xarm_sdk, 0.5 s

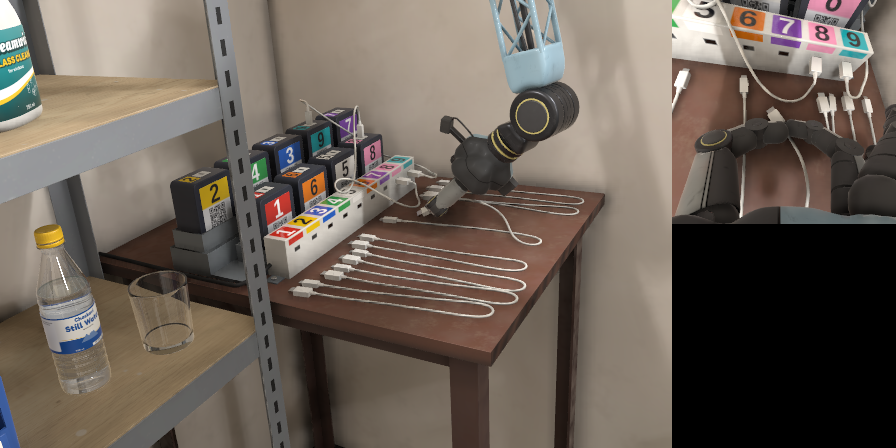R 584 -327 19, 71 -18 -68, -12 -98 13, 0, tips 0 -7 151, 30 126 155, 0 10 161, -30 126 155. Base. Camera 191 822 484, 43 -82 -37, -90 -43 -9
arm.set_servo_cartesian([583.7, -327.4, 19.1, 169.2, -46.5, 0.8])
arm.set_gripper_position(0)
arm.move_thumb(0.0, -6.9, 150.6)
arm.move_index(30.3, 125.7, 155.4)
arm.move_middle(0.0, 9.9, 160.9)
arm.move_ring(-30.3, 126.3, 155.3)
base.move(0.0, 0.0, 0.0)

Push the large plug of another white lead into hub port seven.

arm.set_servo_cartesian([581.1, -328.3, 16.8, 169.3, -46.5, 0.7])
arm.set_gripper_position(5)
arm.move_thumb(0.0, -17.4, 159.2)
arm.move_index(30.3, 124.7, 156.4)
arm.move_middle(0.0, 13.9, 159.9)
arm.move_ring(-30.3, 124.3, 157.3)
